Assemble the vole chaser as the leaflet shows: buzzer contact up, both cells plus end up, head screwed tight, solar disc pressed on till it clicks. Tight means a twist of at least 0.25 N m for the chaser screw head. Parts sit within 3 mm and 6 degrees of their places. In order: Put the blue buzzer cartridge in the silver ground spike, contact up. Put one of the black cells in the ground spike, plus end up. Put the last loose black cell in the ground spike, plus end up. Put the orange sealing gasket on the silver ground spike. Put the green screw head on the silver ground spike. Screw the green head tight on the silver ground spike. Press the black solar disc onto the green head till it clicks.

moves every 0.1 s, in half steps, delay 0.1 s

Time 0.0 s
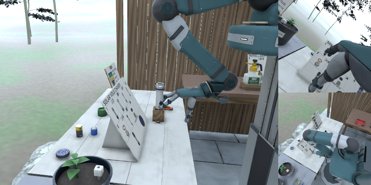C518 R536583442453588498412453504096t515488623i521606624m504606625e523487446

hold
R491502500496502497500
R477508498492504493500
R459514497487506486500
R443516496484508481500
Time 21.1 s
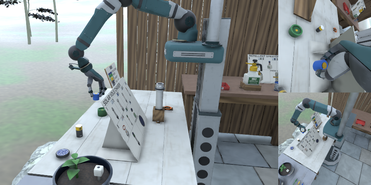C518 R445584518501595469579518559027t515525624i521568626m504566625e484461528

R504404547501512497500
R504406545502512499500
R504410540500510500500
R503416539499508498500
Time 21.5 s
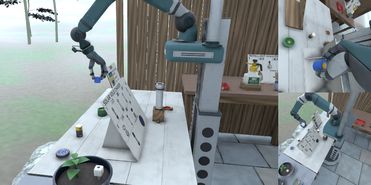C518 R446563528499595469584518552027t515525624i521568626m504566625e491447536

R503434530501508497500
R500456520
R500480509
R501494502500500500500
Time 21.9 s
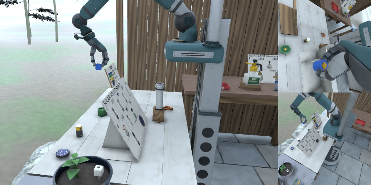C518 R446551534498595469586518548027t515525624i521568626m504566625e495441539

hold
R499500498
R499500498
B495500499
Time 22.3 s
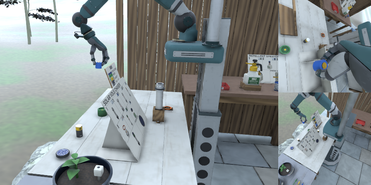C518 R446551534498595469586518548027t515525624i521568626m504566625e495441539

B485500499
B473500500
B463500501
Rt501514497i500486496 B455500501
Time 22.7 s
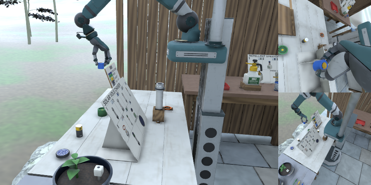C518 R454551533498595469586517548027t515525624i521568626m504566625e506441537

B447500501
B441500501
B436500501
B433500501
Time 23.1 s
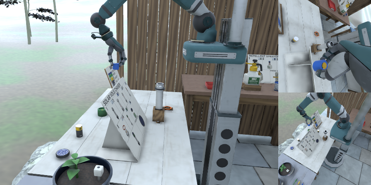C518 R477551529498595469586517548027t515524624i522567626m504566625e530441534

B432500501
B433500501
B436500500
Rt503515496 B441500500
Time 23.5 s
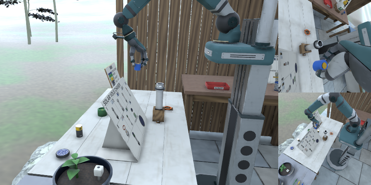C518 R506551525498595469586518548027t515524624i522567626m504566625e559441529

B448500500
B455500500
B464500500
B475500500
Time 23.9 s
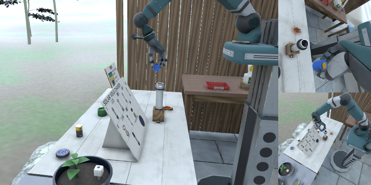C518 R528551522498595469586518548027t515525624i522567626m504566625e578441527

B485500500
hold
hold
hold
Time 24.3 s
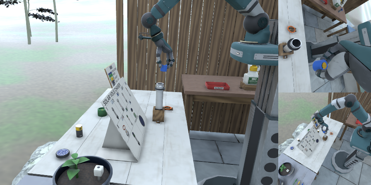C518 R533551521498595469586518548027t515525624i522567626m504566625e582441526

hold
hold
R501500502496494502500
R499504507491488504500
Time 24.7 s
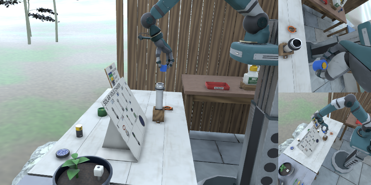C518 R533551521498595469586518549027t515525624i522567626m504566625e582441526

R501506511486480509500
R502506513483474510500
R501506511484472512500
R499506512484470512500
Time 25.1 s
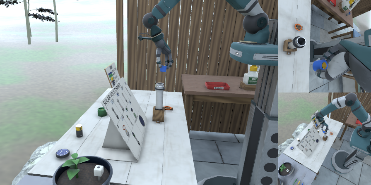C518 R533552523498591458575529559027t515525624i522567626m504566625e584438529

R499506512484470512500
R499506512484470514500
R499508512486468513500
R499508512486468513500
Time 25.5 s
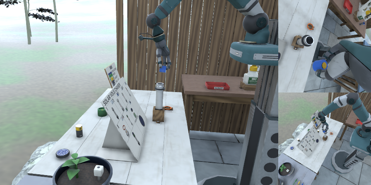C518 R533553525500585448557543570027t515525624i522567626m504566625e586436531

R499508512489468514500
R499508512489468514500
R498506510491468513500
R500506509491466513500
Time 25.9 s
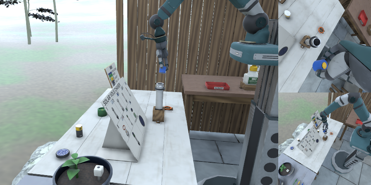C518 R533555527506581441534554577027t515525624i522567626m504566625e588435534

R498506510493466514500
R498506510493466514500
R498506510495466513500
R498506510495466513500
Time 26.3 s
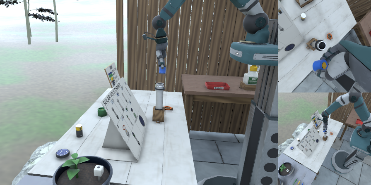C518 R532556529513578439507560579027t515525624i522567626m504566625e589434535

R498506510497466512500
R498506510497466512500
R500508509500466513500
R499506507500466513500
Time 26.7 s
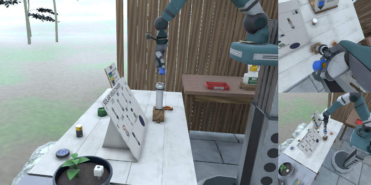C518 R532558532522578442481562576027t515525624i522567626m504566625e590433536

R497506508500466513500
R497506508502466513500
R499504507502466513500
R499504507503466512500
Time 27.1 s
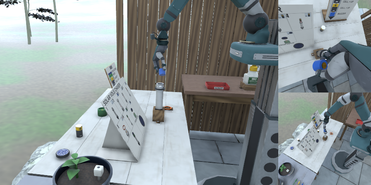C518 R532559533528581449456558568027t515525624i522567626m504565625e590432537

R500504509503466512500
R497504508506466513500
R499506507506466513500
R501506506506466513500
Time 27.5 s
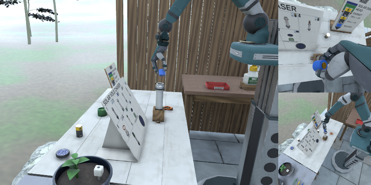C518 R532561536533585460435551556027t515525624i522567626m504565625e591432538

R499504507508466512500
R499504507507466510500
R500506504509466509500
R500506504510466511500
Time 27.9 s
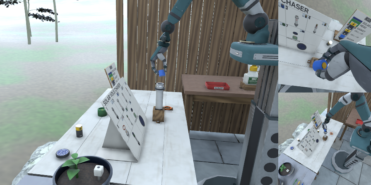C518 R532562538535590473419543539027t515525624i522567626m504565625e591432538

R501506506510466511500t503515497i498486496m501497499
R501506506511466510500
R500504504512466512500
R502506504512466512500
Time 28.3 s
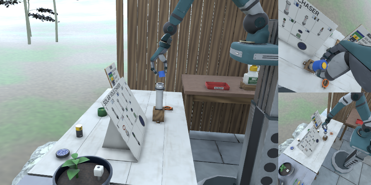C518 R532563539532594489408533519027t516524624i521567626m505565625e592431538

R503506505513468509500
R503506505513468509500
R501506506514468511500
R501506506514468511500
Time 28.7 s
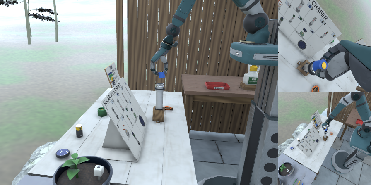C518 R532565541525597506403525499027t516524624i521567626m505565625e592431537

R503508505516468510500
R502508504515470508500
R502506504509482505500
R501502502504494503500
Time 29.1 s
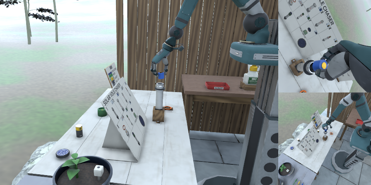C518 R532566543515596521404520479027t517524624i521567626m505565625e591431537

hold
hold
R501504502505490502500
R502510504512482506500
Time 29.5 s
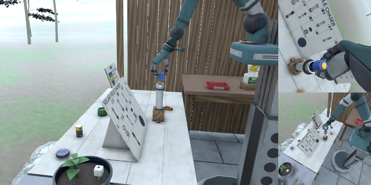C518 R532567543514596523404519478027t517524624i521567626m505565625e591432537

R502516504510484506500t501515497m500498499
R501518502506490504500
R500514500
R500510500
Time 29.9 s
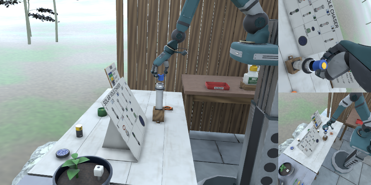C518 R532570544508595530407518469027t516524625i521567626m504565625e589434537

hold
hold
hold
R500500500498502501500
R501502502498504501500
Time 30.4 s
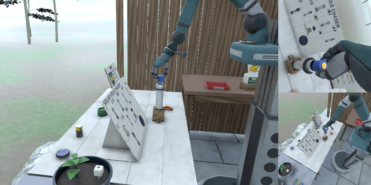C518 R532571544508595530407517469027t516524625i521567626m504565625e588434537

R499504503496508502500
R500506504495512503500t500515496
R500506504495512504500
R499508503495510504500
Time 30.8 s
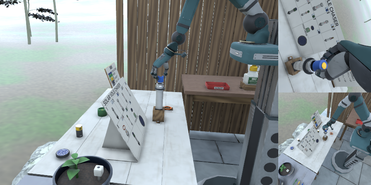C518 R532572545508596526404515475027t515524625i521567626m504566625e588435538

R499510503496508502500
R498512501
R500516500
R500518500
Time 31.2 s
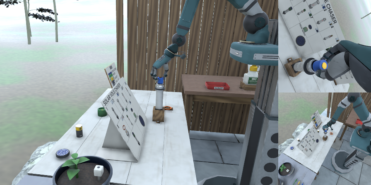C518 R532574545508597523403513479027t515524624i521567626m504566625e586437539

R500512500
R500504500
hold
hold
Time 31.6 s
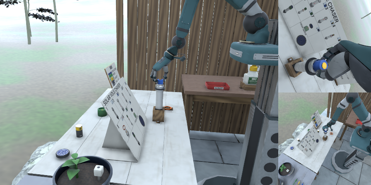C518 R532577545508597524403513479027t515524624i521567626m504566625e585438539

Rt501508498i500493498m500499499
Rt501500500i500499500m500499500
Rt500498500i500502500m500502500
Rt500496500i500504500m500505500
Rt500491500i500512499m500510500
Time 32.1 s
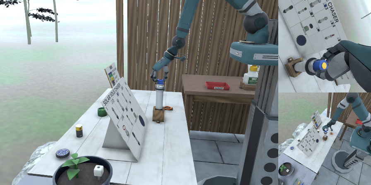C518 R532577545508597524403513479031t515522624i521569626m504567625e585438539

Rt500489499i500513499m500513500
Rt500493500i500509500
Ri500503500
hold
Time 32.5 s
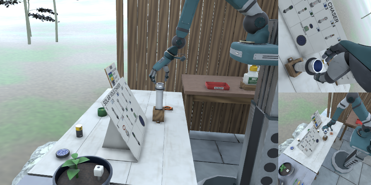C518 R532577545508597524403513479053t515513624i521581625m504580625e585438539

Ri500499500
Rt501501500
Rm500500501
R499490503498502501500
R494474507498506501500
R487470515495512503500
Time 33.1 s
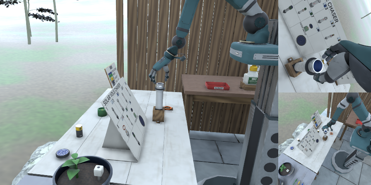C518 R531575545508597523403513480053t515513624i521580625m504581626e586437539

R476484529491522504500
R468498540487530506500
R462508542486532507500
R464516541486532509500t500498500i500502500m500502500
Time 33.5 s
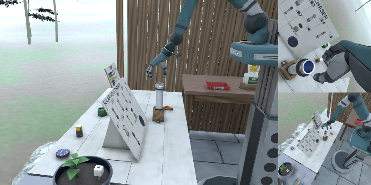C518 R526572551508599514400508496053t515513624i521580625m504581626e586438543

R466520540486532509500
R465524539485532510500
R464528537485532511500
R465532534484532512500
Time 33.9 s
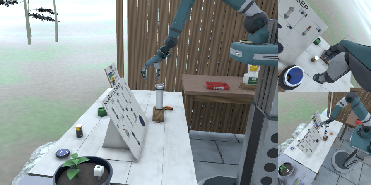C518 R518577559503600502402503520056t515512624i521582625m504582626e581445548

R466534531484530512500
R466536531484530514500
R467540529484530514500
R466542527482530513500
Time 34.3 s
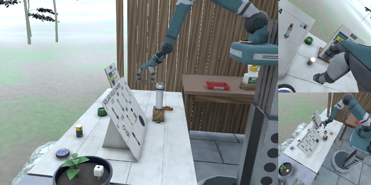C518 R510585565493599489409498542056t515511624i521582625m504583626e575455552

R466542527482528513500
R467544529483528515500
R468548526483528515500
R467548524481528516500
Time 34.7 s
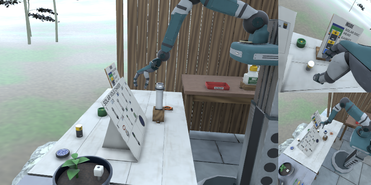C518 R502594570480596479421497561056t515511624i521582625m504583626e571467556

R467550524481528516500
R469552523483526515500
R469554519484522514500
R475548512487516510500
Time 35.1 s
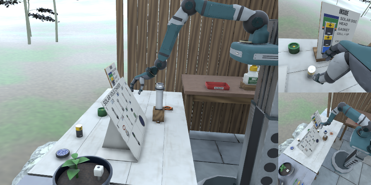C518 R494605574466589471435499576056t515511624i521582625m504583626e568482558

R485538505
R493524499499502503500
R497514499
R498506501
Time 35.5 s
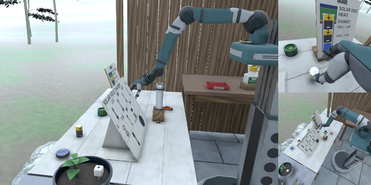C518 R491612575461587469438501579056t515511624i521582625m504583626e567489558

R498502501
hold
hold
hold
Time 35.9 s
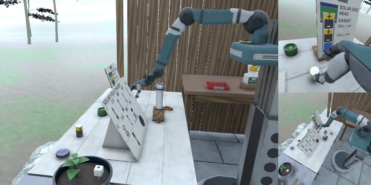C518 R491613575461587469438500579056t515511624i521582625m504583626e567489558

R496514495500498500500
R489530490
R487542486500496500500
R488542488
